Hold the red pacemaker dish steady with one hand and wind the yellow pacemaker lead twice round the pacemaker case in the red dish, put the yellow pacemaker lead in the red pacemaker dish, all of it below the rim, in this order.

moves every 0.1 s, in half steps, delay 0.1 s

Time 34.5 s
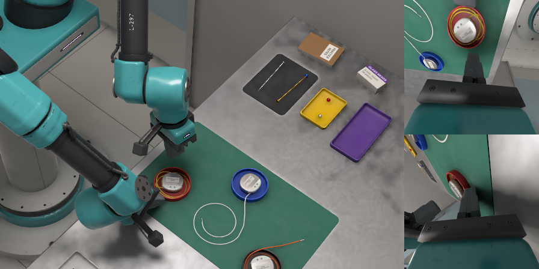C554 R493823449554567551451574454000 L505807468502599488425509566000

L528510509503452535500
L523510508502452537500
L520510506502450537500
L517510504503452535500
L513510502504452538500
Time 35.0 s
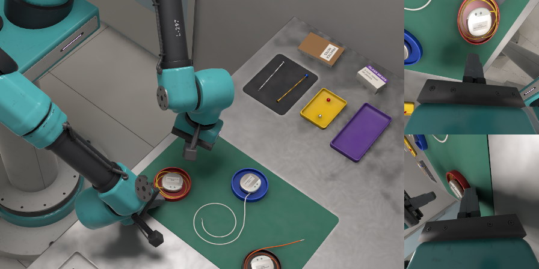C554 R493823449554567551451574454000 L510809470476596485406482530000

L507512500504452538500
L503510499503452535500
L499514497503452535500
L497520493502450537500
L495522490502450537500
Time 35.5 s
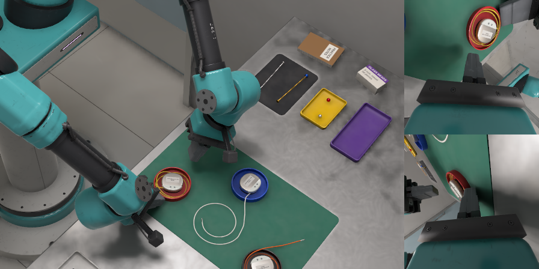C554 R493823449554567551451574454000 L512813469454584472415449487000

L493522488502452537500
L490520486501458532500
L490516486501464524500
L492512487501472520500
L495510490500482514500
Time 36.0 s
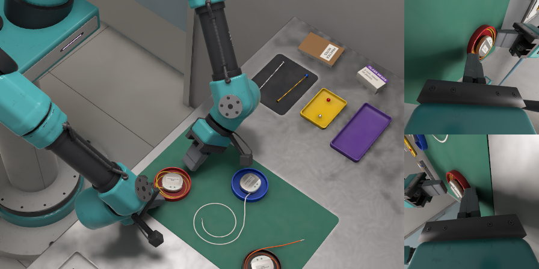C554 R493823449554567551451574454000 L509818466447570453445429457000

L497506493500490507500
hold
hold
hold
L500502500
hold
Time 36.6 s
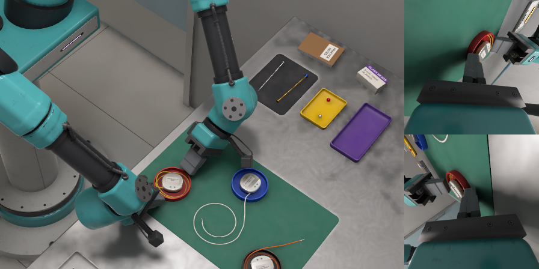C554 R493823449554567551451574454000 L509819465446568449451426454000

L500504500
L500504500
L500504500
L500504500
L500504500
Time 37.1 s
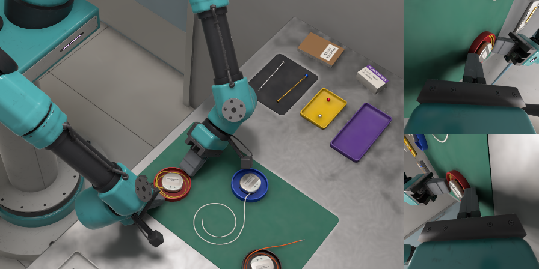C554 R493823449554567551451574454000 L509820465446568449451426454000

L500504500
hold
hold
hold
R498492499502502508500
R497484501502504518518 L500502500
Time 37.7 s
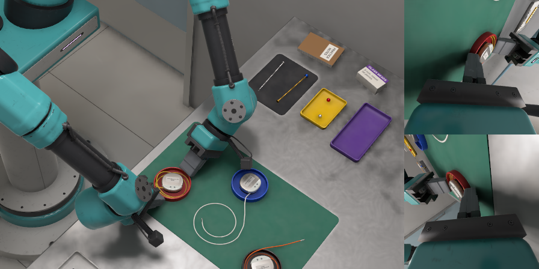C554 R493823449554567551451574454000 L509821465446568449451426454000

R496480502504506531500 L500504500
R495480504504508541500
R495482511504508548500
R495484516505510551500
R493488517506510549500 L498504499
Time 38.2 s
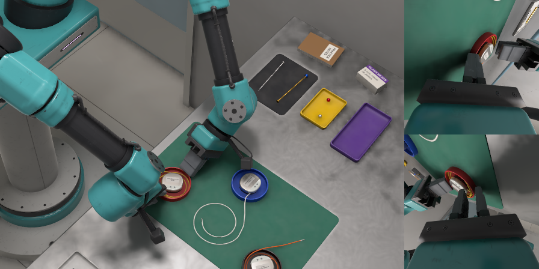C554 R492818451531580551425554461018 L509821465446567449451426454000

R493492517506510549500
R494498520505510551500 L498504499
R493500522506508549500
R493502517506508545500
R495502511505508537500
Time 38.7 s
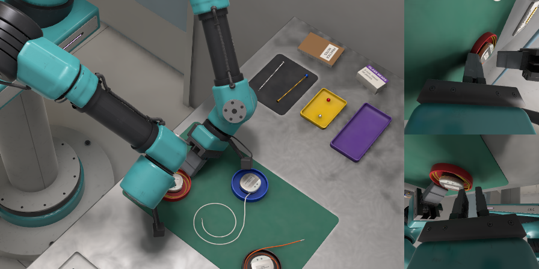C554 R490816456497584555406516471018 L509821465446567449451426454000

R496506507502504525500
R498508503502502516500
R500508500502502508500
hold
R500500500
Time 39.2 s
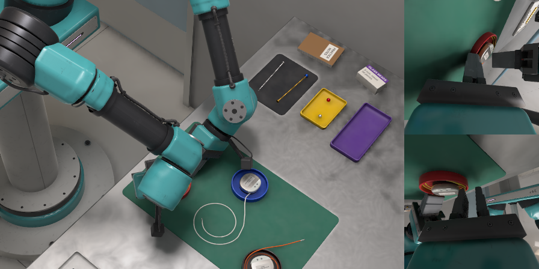C554 R489818457485581557403500475018 L509821465446567449451426454000

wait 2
R499502502
R499502504
R499504504
R499508504
R499508502
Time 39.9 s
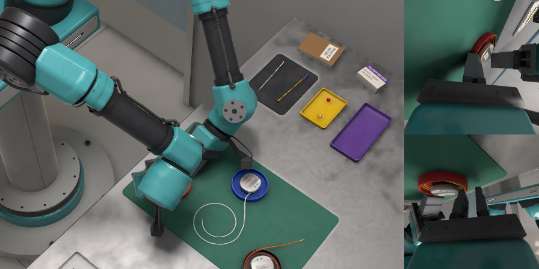C554 R489819458485581557403500474018 L509821465446567449451426454000

R500508500
R500508500
R500506500
R500504500
hold
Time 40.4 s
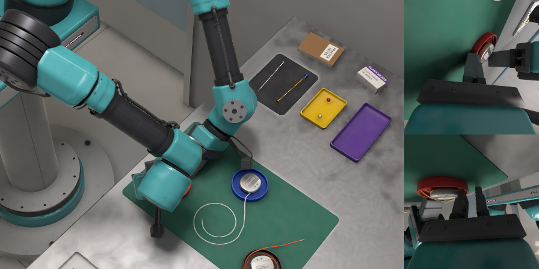C554 R489820458485581557403500474018 L509821465446567449451426454000

hold
hold
R500498500
R500494500
R500490500
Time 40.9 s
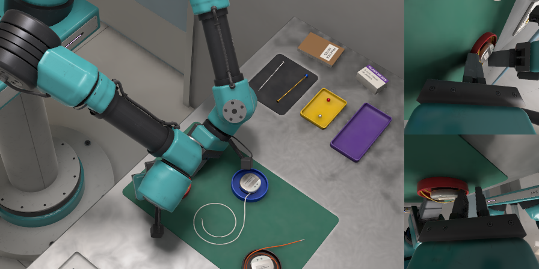C554 R489820458485581557403500474018 L509821465446567449451426454000

R500488500
R500488500
R500488500
R500488500
R500490500
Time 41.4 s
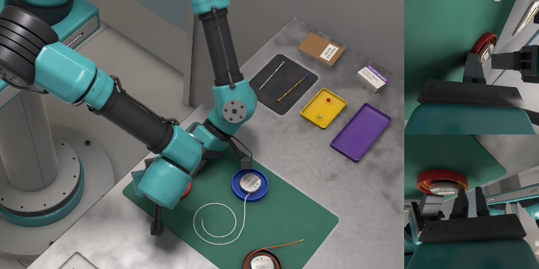C554 R489817458485581557403500474018 L509821465446567449451426454000

R500490500
R500490500
hold
hold
hold
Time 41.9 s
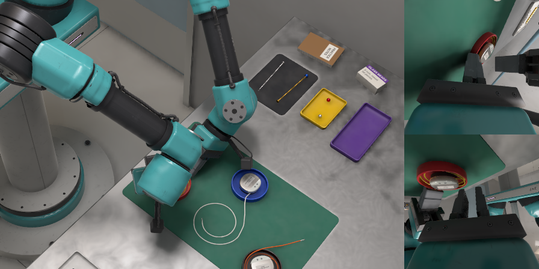C554 R489815458485581557403500474018 L509821465446567449451426454000

R498488496495498497540 L501488503504500498500
R492474490489494495540 L504472505508500491540
R485466486481492492540 L505462510516502482540
R481468478472490489540 L508464517523502477540
R470468469466488487540 L509464527528500473540
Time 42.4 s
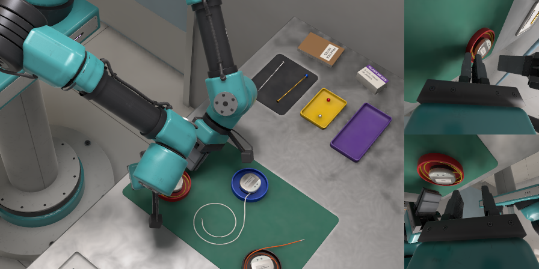C554 R485808454488590541405502468053 L510813468456580459441440445020

R463472461464486486540 L508466539531500468540
R458474458468486486537 L509464549532500466540
R458474458472488489500 L510460557532500466540
R458474458473490490500 L509458563531502468540
R457474460475492491500 L508456565528502468540
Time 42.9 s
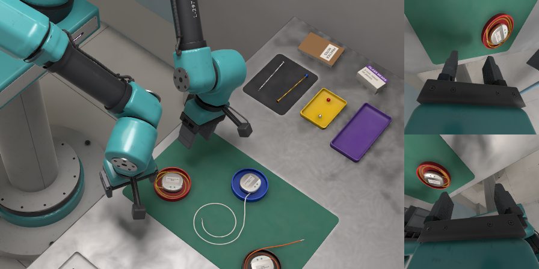C554 R475801444495599516409502458094 L512804481481596482429474434060

R462478463479492491500 L508460560525500473533
R468482469483494493500 L507466552521500478500
R475486476486496496500 L504474541515500484500
R484490485492496497500 L502482525510500488500
R491496492496498499500 L503490514
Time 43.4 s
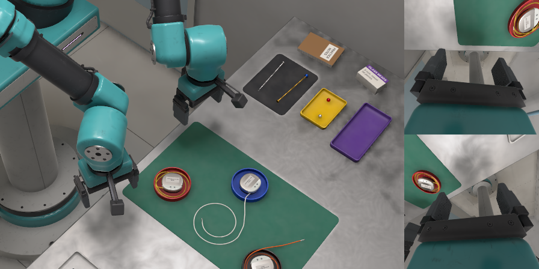C554 R467797436500600501412500452094 L514796493499600499427498432093

hold
L500502500502500501500
hold
L500500500
hold
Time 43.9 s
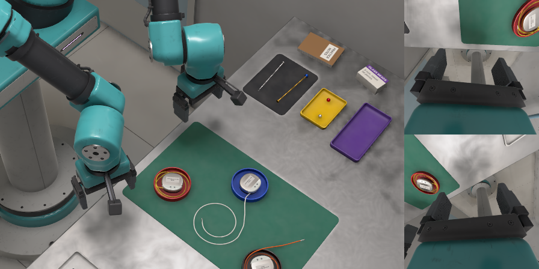C554 R467797436500600500412500452094 L514795494499600500427500432093

hold
hold
hold
hold
hold
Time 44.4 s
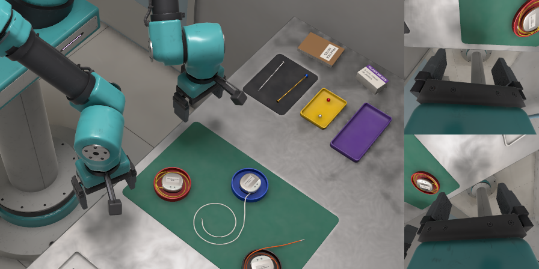C554 R467797436500600500412500452094 L514795494499600500427500432093

hold
hold
hold
hold
hold
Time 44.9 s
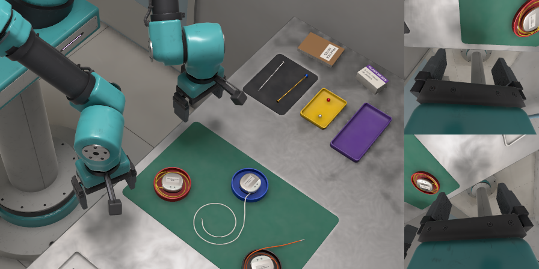C554 R467797436500600500412500452094 L514795494499600500427500432093

done
